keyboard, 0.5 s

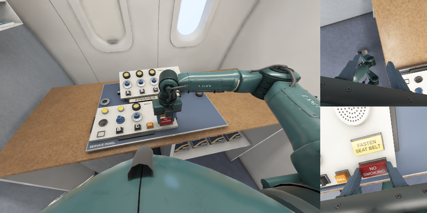R 27 406 293, 0 100 0, 98 0 19, 55. L -461 273 73, 0 100 0, 28 0 96, 60. Base. Head -7 47. Camera 469, 0 73 68, 100 0 0

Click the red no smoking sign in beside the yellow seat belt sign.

R> f13 x10
